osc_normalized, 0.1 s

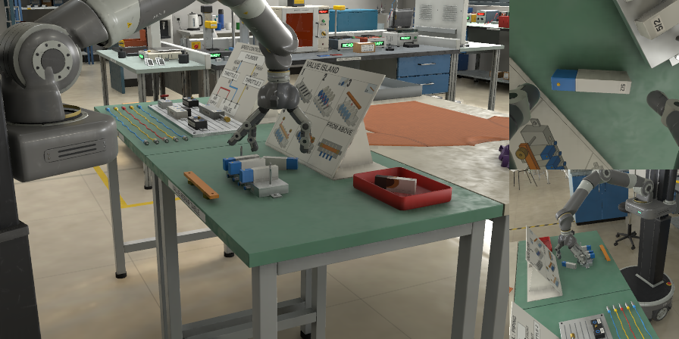R 762 106 870, 0 0 -100, -56 83 0, 115, tips 0 -70 176, 30 125 157, 0 68 178, -30 122 159. Camera -409 -1048 1289, 65 70 -29, 73 -69 -1

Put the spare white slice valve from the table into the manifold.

[0.001, -0.002, -0.041, 0.000, 0.000, 0.000, -0.52, 0.000, 0.000, 0.000, 0.000, 0.000, 0.000, 0.000, 0.000, 0.000, 0.000, 0.000, 0.000]
